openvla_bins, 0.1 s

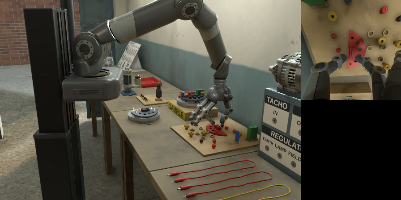R 321 96 1370, 1 96 29, -97 8 -23, 25, tips 0 -25 176, 30 125 157, 0 23 178, -30 124 157. Base. Camera 1353, -1 -96 -29

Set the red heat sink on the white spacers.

128 132 129 128 128 128 41 128 128 128 128 128 128 128 128 128 128 128 128 128 128 128
